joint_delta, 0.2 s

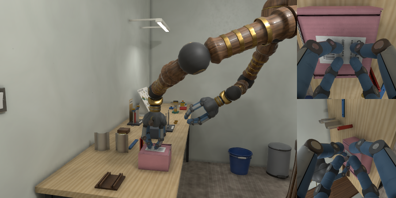R joints 81 54 -143 137 -27 -76 -54, 528 -180 213, 84 2 -55, -40 70 -60, 21, tips 0 -21 179, 20 0 179, 0 20 179, -20 0 179. L joints 18 70 -107 77 71 -69 -67, 698 -5 103, 3 0 -100, 68 73 2, 26, tips 0 23 179, 23 0 179, 0 -23 179, -23 0 179. Torso joints 524. Base. Camera 475 1147 514, 21 -97 -14, -98 -21 0

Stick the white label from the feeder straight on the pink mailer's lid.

R500500499501498499500501t500500500i500500500m500500499r500500500 L511502497531491493521501t500499500i500500500m500500500r501500500 B500500500
